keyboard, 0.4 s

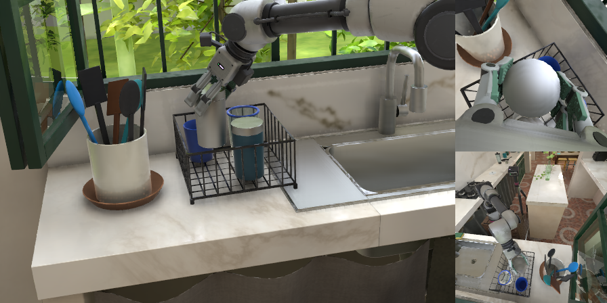R -65 416 1255, -51 79 35, 56 0 83, 68. Camera 609, -2 40 92, 100 5 0

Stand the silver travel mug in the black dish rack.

> f60 x13
